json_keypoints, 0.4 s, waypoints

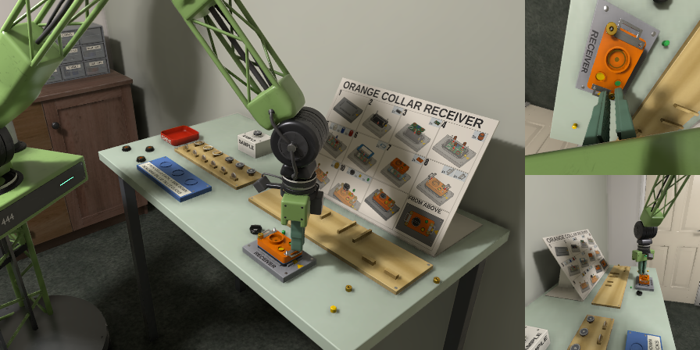R 882 -3 859, 0 0 -100, -10 99 0, 10. Camera 1069 -729 1410, -30 84 -46, 94 33 -1
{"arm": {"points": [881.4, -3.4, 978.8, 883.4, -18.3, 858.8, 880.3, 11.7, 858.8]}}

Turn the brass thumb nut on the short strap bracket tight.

{"arm": {"points": [880.4, -3.6, 978.9, 875.7, -12.4, 858.9, 885.9, 4.7, 858.9]}}
